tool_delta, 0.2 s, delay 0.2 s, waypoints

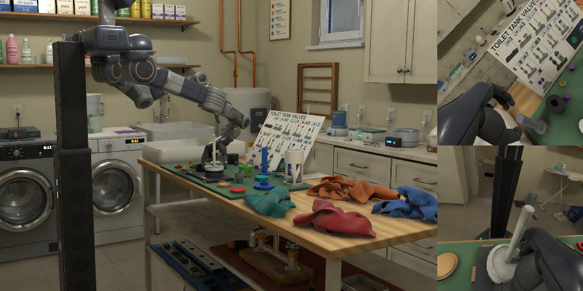R -20 384 1985, 0 91 -41, -100 0 1, 50, tips 14 2 125, 15 91 126, 6 44 72, -10 40 64, -21 39 57. L 25 237 2410, 0 100 0, -99 0 -13, 40, tips 15 -20 124, 23 -74 125, 6 -74 125, -10 -40 66, -21 -39 59. Base. Camera 451, 0 15 99, 100 0 0

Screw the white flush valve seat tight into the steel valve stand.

R502498501457500595484t501514500i501487501m500500495r500500495l500500497 L501499500500500501500t500500500m500500500r500500500l500500499 B500500500
